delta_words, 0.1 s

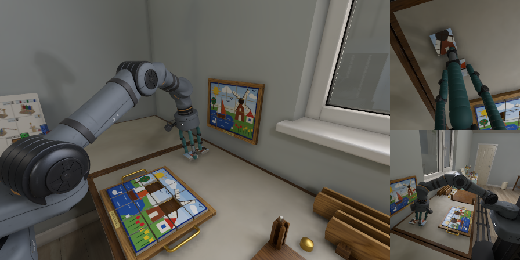R -9 404 755, 16 98 12, 91 -10 -40, 61. Base. Camera 431, 0 37 93, 100 1 0

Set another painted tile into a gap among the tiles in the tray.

R left 2 up 20 near 5 cw 2 close 5 B500500500
